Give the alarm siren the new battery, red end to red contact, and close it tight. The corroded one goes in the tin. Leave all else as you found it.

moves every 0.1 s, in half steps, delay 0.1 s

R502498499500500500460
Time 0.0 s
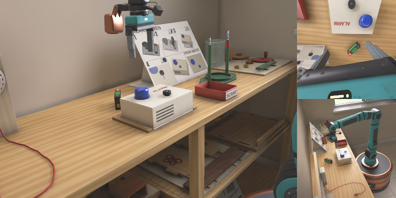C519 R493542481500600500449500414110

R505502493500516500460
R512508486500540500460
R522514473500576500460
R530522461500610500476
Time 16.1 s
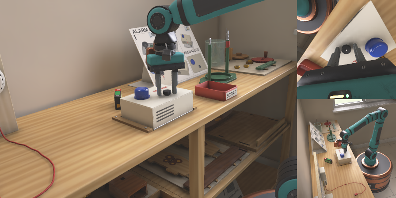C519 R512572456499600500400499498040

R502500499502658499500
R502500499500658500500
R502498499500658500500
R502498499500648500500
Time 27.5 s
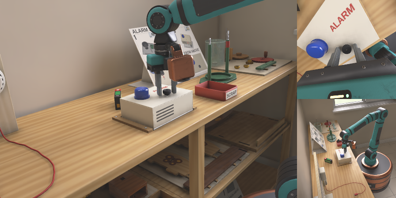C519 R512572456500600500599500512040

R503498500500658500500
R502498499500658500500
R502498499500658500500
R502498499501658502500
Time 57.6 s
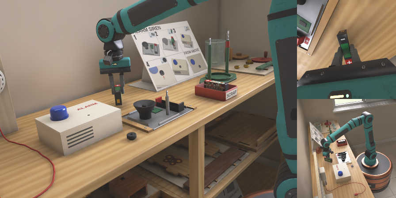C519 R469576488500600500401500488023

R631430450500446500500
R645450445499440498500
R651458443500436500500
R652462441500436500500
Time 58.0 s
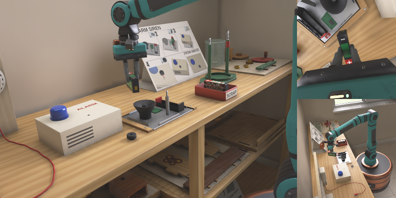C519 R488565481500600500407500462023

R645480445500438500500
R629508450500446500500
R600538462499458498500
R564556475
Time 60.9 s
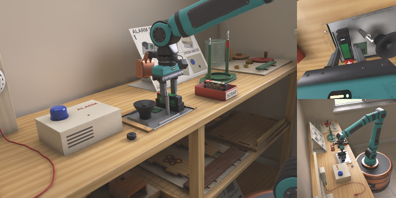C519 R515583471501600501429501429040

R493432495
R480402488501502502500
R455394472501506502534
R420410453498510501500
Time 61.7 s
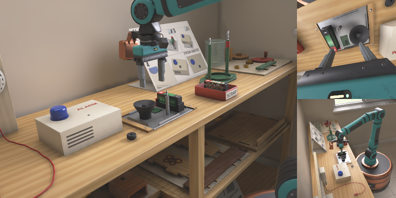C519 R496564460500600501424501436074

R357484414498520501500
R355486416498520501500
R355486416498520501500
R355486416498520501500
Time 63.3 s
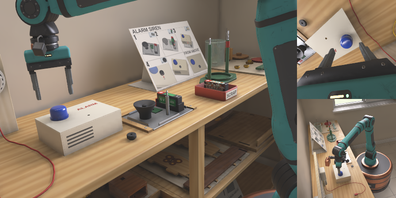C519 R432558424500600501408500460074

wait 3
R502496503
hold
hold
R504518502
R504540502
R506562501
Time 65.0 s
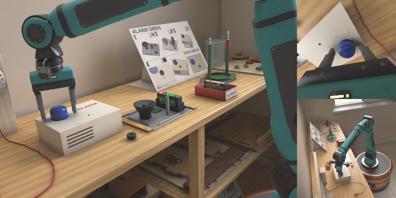C519 R433573424500600501408500460074

hold
R503498500498500501460
R503498500498500501460
R503498500500500500460
R503496500500500500460
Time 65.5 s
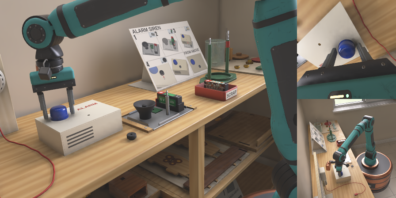C519 R433573424500600500408500460049

R503496500500500500490
R503496500500500500490
R503484500500500500490
R503464500
R508430504
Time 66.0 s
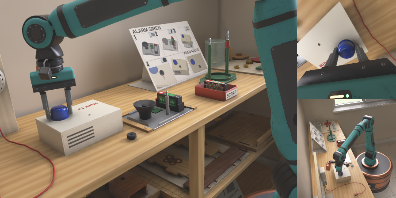C519 R433573424500600500408500460049

R520392510
R542372521
R568370535
R597390549
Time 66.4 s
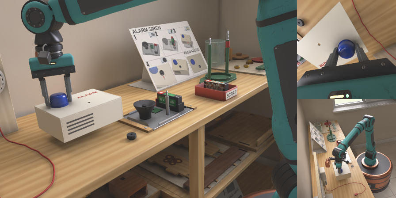C519 R436558426500600500408500460049

R619422561
R636450569
R645474572
R648486575
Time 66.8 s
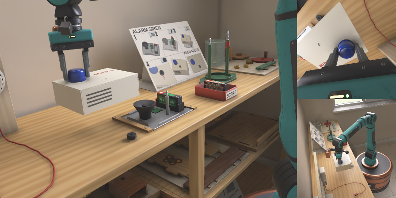C519 R452547434499600500408499460049

R650492575
R649496576
R648498575
R634500567
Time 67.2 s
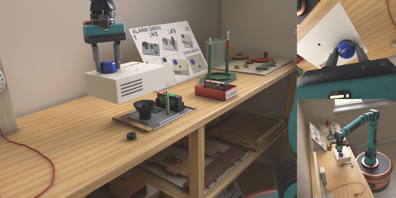C519 R474546446499600500408499460049

R613500556
R581500538
R549500523
hold
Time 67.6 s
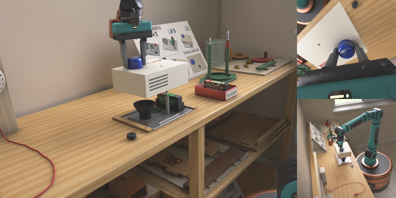C519 R490546454499600500408499460049

hold
hold
hold
hold
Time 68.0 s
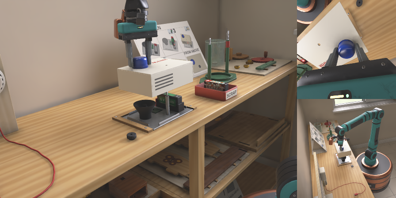C519 R492547455500600500408500460049

R502516499
R500536500
R499568498
R499588498
R500596497
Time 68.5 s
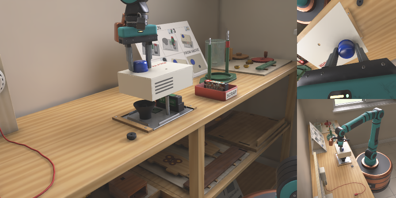C519 R491553455500600500408500460049

R502588499
R503572500
R503556500
R503544500
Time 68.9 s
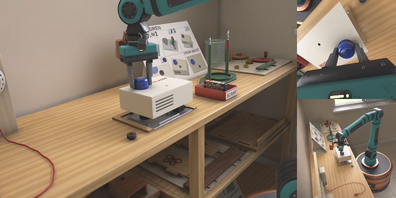C519 R491566455500600500408500460049

R502534499
R502522499
R503512498
hold
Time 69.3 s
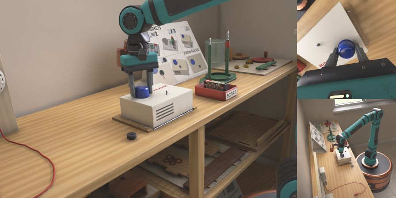C519 R491572455500600500408500460049

R502500499500502500500
hold
hold
hold
R503502500500500500519
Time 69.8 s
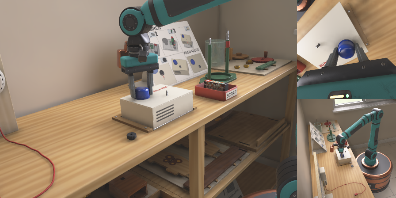C519 R491572454500600500408500461049

hold
R503500500
hold
R502494499
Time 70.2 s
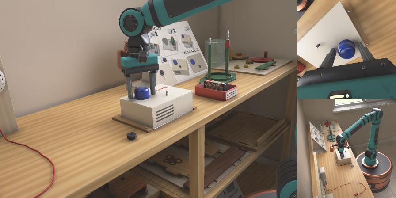C519 R491572455500600500408500461068

R502476499
R502454499500498500500
R499422493500492500500
R498404484500480500478
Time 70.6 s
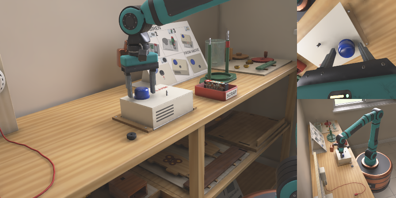C519 R491569455500600500408500461068

R493418462500452500500
R488446436500422500500
R482488410500390500500
R479518392500366500500
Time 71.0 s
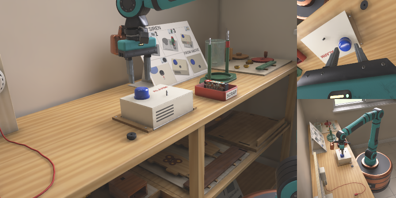C519 R490558449500600500420500439046

R477542380500352500500
R478560378499348498500
R477574383497354500500
R480584394497368500500
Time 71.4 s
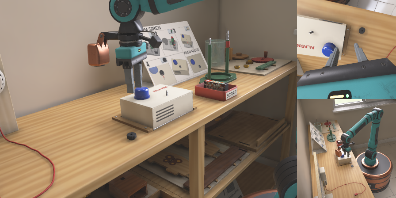C519 R486563432500600501482501402046

R485578416498394501500
R490564439498424501500
R496542462498454501500
hold
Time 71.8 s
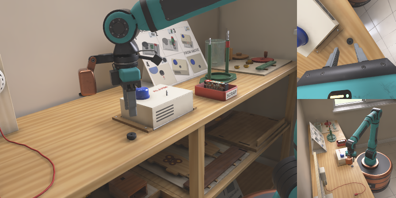C519 R484575420500600501536501407046

hold
hold
hold
hold
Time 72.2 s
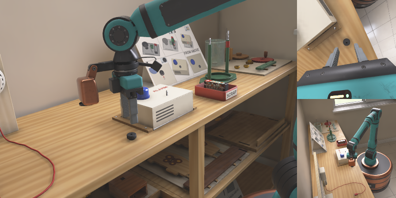C519 R484577418500600500542500409046

hold
R500518500
R500538500
R500560500
R502572499
R502566499
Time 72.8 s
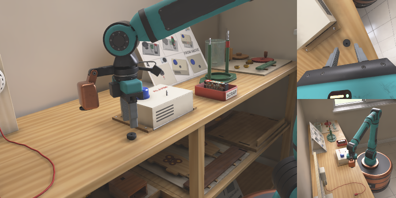C519 R483582418500600500542500409046

R503554500
R503534500
hold
hold
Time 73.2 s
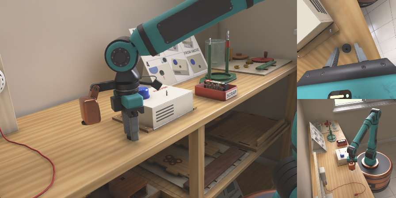C519 R483591418500600500542500409046

hold
hold
R502498499500500500460
R502498499500500500460
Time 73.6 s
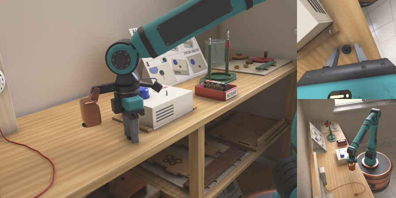C519 R483591418500600500542500409046

R503498500500500500460
R503498500500500500474
R503494500
R503478500
R504454502500496500500
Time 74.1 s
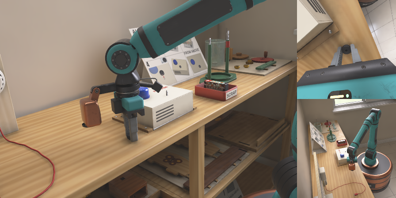C519 R484591418500600500542500409026

R510422510500486500500
R520396525500468500500
R538388549500438500500
R557396572500408500500
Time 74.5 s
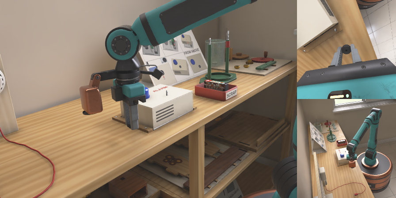C519 R485578421500600500553500415026

R569416588500388500500
R575434596500376500500
R576444600500372500500
R577450602502372499500
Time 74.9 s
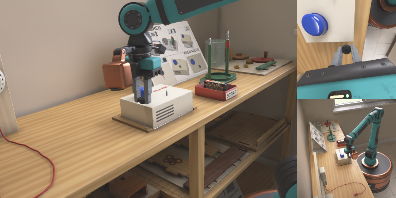C519 R496567434499600499591500459026

R577452602502372499500
R579454601502372499500
R572458591502382499500
R559466576502402499500
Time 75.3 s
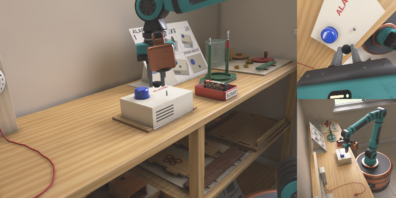C519 R507560449499600499597501524026

R542474554502432499500
R525484531502460499500
R512492516
hold
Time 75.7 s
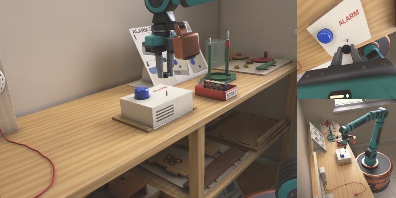C519 R512557455500600499586500551026

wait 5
R500500497
hold
hold
hold
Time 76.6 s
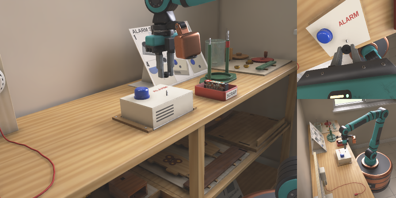C519 R512557456500600499586500552026

R502512499501500502500
R504528499
R504548499
R504562499
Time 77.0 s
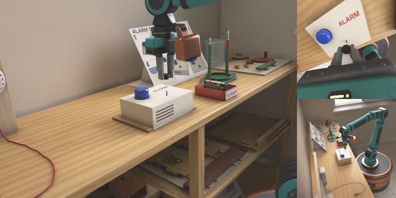C519 R512560456500600500586500552026

R503560500
R503552500
R502540499
R502532499
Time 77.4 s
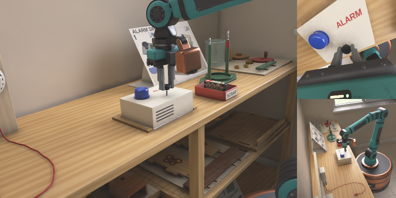C519 R512569456500600500586500552026

R502522499
R502512499500506500500
R502504499500544500500
R502502499500590500500
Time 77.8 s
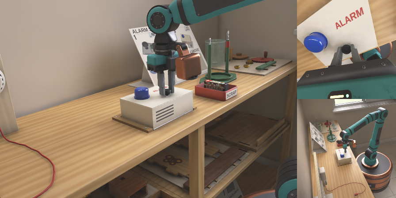C519 R512572456500600500587500549026

R502502499500628500500
R502502499500648500500
R500502500500656500500
R500502500500658500500
